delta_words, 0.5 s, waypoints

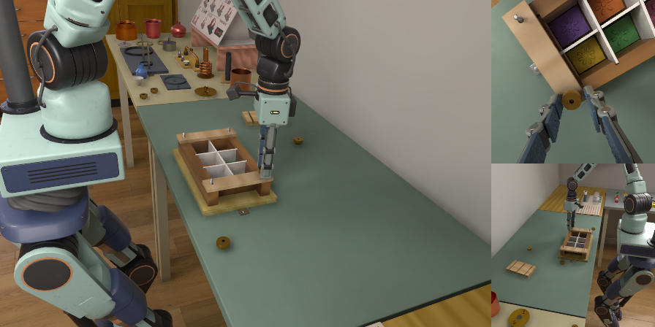R 74 474 788, 0 100 0, -10 0 99, 37. Base. Camera 564, 3 51 86, 100 -6 0

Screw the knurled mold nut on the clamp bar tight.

R tipaway 0 close 37
